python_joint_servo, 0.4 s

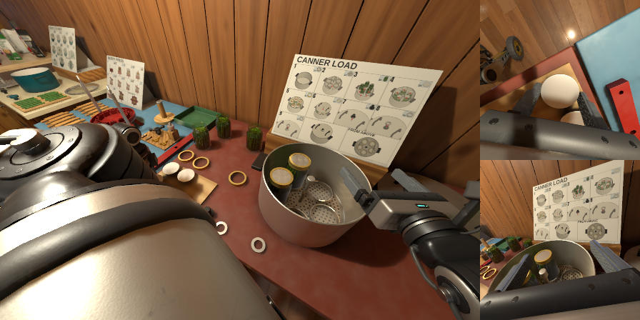R joints 27 24 -46 123 -163 42 22, 464 41 253, 68 71 -17, 72 -69 0, 105. L joints 98 134 -121 107 76 -67 -44, 96 569 40, 0 0 -100, 37 93 0, 66. Torso joints 427. Base. Head 49 45. Camera 94 61 523, 47 53 -70, 75 -66 0
right.servo_j([0.479, 0.416, -0.804, 2.141, -2.838, 0.736, 0.377])
right.gripper.move(0.105)
left.servo_j([1.708, 2.334, -2.119, 1.866, 1.329, -1.175, -0.769])
left.gripper.move(0.066)
torso.move(0.427)
base.move(0.000, 0.000, 0.000)
head.move(0.851, 0.780)

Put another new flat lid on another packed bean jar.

right.servo_j([0.478, 0.416, -0.805, 2.139, -2.839, 0.734, 0.377])
left.servo_j([1.730, 2.210, -1.980, 1.827, 1.399, -1.324, -0.613])
left.gripper.move(0.061)
